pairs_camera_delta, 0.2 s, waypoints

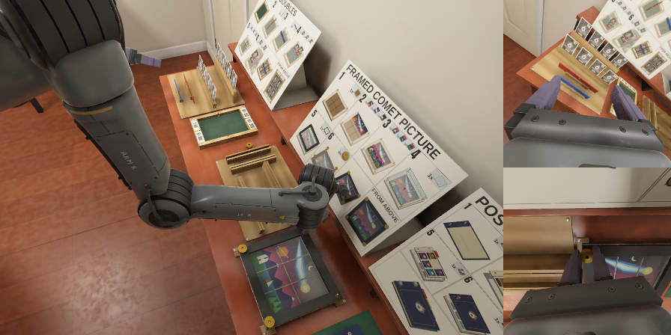R 146 160 847, 0 62 78, 50 68 -54, 23. L -370 -394 1129, 76 3 65, 60 35 -72, 94. Base. Camera 807, -1 -62 -78

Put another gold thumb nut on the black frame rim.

R: position x=+0 y=+2 z=+2 grip=-6 | L: position x=+0 y=+0 z=+0 | base forward=+0 left=+0 turn_left=+0.0
